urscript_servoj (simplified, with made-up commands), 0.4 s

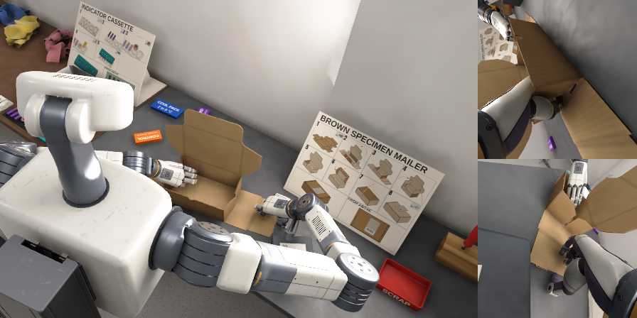R joints 45 59 -75 88 112 -38 -83, 507 -252 -1, 20 7 -98, 14 98 10, 27, tips 16 18 106, 16 76 107, 6 43 75, -10 41 66, -21 39 60. L joints 35 43 -71 109 18 -42 -26, 519 109 19, 68 20 -71, -11 98 18, 22, tips 18 -47 123, 22 -59 120, 3 -109 125, -13 -106 121, -28 -104 102. Torso joints 767. Base. Camera -289 -400 1134, 64 23 -73, 39 -92 6
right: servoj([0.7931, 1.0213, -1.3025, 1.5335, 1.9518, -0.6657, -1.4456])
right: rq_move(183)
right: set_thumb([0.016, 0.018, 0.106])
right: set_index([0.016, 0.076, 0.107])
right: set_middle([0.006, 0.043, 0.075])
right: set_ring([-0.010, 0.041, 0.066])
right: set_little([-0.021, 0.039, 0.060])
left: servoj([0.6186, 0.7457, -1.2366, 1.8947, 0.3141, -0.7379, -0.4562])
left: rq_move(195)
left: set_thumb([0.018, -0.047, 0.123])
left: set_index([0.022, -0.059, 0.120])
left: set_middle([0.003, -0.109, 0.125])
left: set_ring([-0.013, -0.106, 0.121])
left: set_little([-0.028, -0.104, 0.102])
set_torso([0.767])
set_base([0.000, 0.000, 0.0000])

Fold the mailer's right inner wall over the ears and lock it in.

right: servoj([0.7964, 0.9962, -1.3139, 1.5259, 1.9273, -0.6558, -1.4200])
right: rq_move(182)
right: set_thumb([0.017, 0.017, 0.106])
right: set_ring([-0.010, 0.041, 0.067])
left: servoj([0.6224, 0.7291, -1.2469, 1.8562, 0.3152, -0.7402, -0.4656])
left: rq_move(235)
left: set_thumb([0.019, -0.070, 0.110])
left: set_index([0.021, -0.052, 0.119])
left: set_middle([0.004, -0.110, 0.126])
left: set_little([-0.028, -0.105, 0.102])
set_torso([0.766])
set_base([0.000, 0.000, -0.0001])
